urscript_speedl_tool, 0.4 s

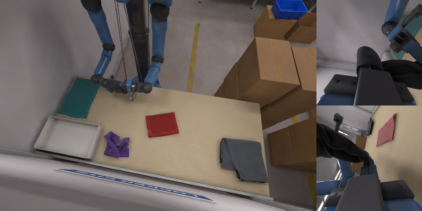R -269 1005 585, 92 18 -34, -30 88 -36, 6. L -296 874 553, -99 0 11, -1 100 -3, 9. Base. Camera 1186, 0 91 42, 100 0 0

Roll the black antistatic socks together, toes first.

speedl(in_tool([-0.022, -0.025, -0.009, 0.00, 0.00, 0.19]), a=5) # right
rq_move(245) # right
speedl(in_tool([0.000, 0.000, 0.000, 0.00, 0.00, 0.00]), a=5) # left
rq_move(239) # left
set_base([0.000, 0.000, 0.000])
